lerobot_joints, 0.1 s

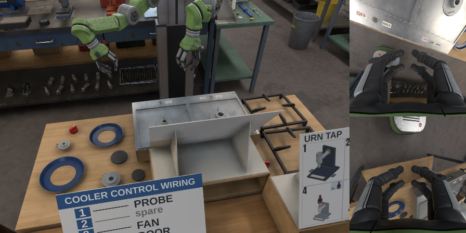R joints 46 -6 67 40 126 165 -23, 396 -415 168, 1 44 -90, 1 90 44, 15, tips 18 -16 147, 18 15 146, -18 15 146, -18 -16 146. L joints -23 19 56 37 138 133 -93, 576 -47 253, 6 -15 -99, 35 -92 16, 15, tips 18 15 147, 18 -15 146, -18 -15 146, -18 15 146. Torso joints 803. Base. Camera 1621 -248 880, -74 10 -66, 14 99 -1
{"right_j1.pos": 46.4, "right_j2.pos": -6.2, "right_j3.pos": 67.1, "right_j4.pos": 40.0, "right_j5.pos": 125.9, "right_j6.pos": 164.5, "right_j7.pos": -23.4, "right_grip.pos": 12, "right_thumb_x.pos": 18.4, "right_thumb_y.pos": -15.7, "right_thumb_z.pos": 146.5, "right_index_x.pos": 18.4, "right_index_y.pos": 15.3, "right_index_z.pos": 146.4, "right_middle_x.pos": -18.4, "right_middle_y.pos": 15.3, "right_middle_z.pos": 146.4, "right_ring_x.pos": -18.4, "right_ring_y.pos": -15.6, "right_ring_z.pos": 146.4, "left_j1.pos": -23.2, "left_j2.pos": 19.2, "left_j3.pos": 55.9, "left_j4.pos": 36.6, "left_j5.pos": 138.0, "left_j6.pos": 133.0, "left_j7.pos": -92.8, "left_grip.pos": 12, "left_thumb_x.pos": 18.4, "left_thumb_y.pos": 15.4, "left_thumb_z.pos": 146.6, "left_index_x.pos": 18.4, "left_index_y.pos": -15.3, "left_index_z.pos": 146.3, "left_middle_x.pos": -18.4, "left_middle_y.pos": -15.3, "left_middle_z.pos": 146.3, "left_ring_x.pos": -18.4, "left_ring_y.pos": 15.3, "left_ring_z.pos": 146.3, "t1.pos": 803.4, "forward.pos": 0.0, "left.pos": 0.0, "turn_left.pos": 0.0}

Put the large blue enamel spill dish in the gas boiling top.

{"right_j1.pos": 46.4, "right_j2.pos": -5.9, "right_j3.pos": 66.9, "right_j4.pos": 39.9, "right_j5.pos": 125.9, "right_j6.pos": 164.5, "right_j7.pos": -23.4, "right_grip.pos": 12, "right_thumb_x.pos": 18.4, "right_thumb_y.pos": -15.6, "right_thumb_z.pos": 147.0, "right_index_x.pos": 18.4, "right_index_y.pos": 15.7, "right_index_z.pos": 146.5, "right_middle_x.pos": -18.4, "right_middle_y.pos": 15.7, "right_middle_z.pos": 146.5, "right_ring_x.pos": -18.4, "right_ring_y.pos": -15.9, "right_ring_z.pos": 146.5, "left_j1.pos": -23.3, "left_j2.pos": 19.4, "left_j3.pos": 55.8, "left_j4.pos": 36.5, "left_j5.pos": 137.9, "left_j6.pos": 133.0, "left_j7.pos": -92.7, "left_grip.pos": 12, "left_thumb_x.pos": 18.4, "left_thumb_y.pos": 15.4, "left_thumb_z.pos": 146.7, "left_index_x.pos": 18.4, "left_index_y.pos": -15.7, "left_index_z.pos": 146.4, "left_middle_x.pos": -18.4, "left_middle_y.pos": -15.7, "left_middle_z.pos": 146.4, "left_ring_x.pos": -18.4, "left_ring_y.pos": 15.7, "left_ring_z.pos": 146.4, "t1.pos": 803.4, "forward.pos": 34.4, "left.pos": -32.7, "turn_left.pos": 0.1}
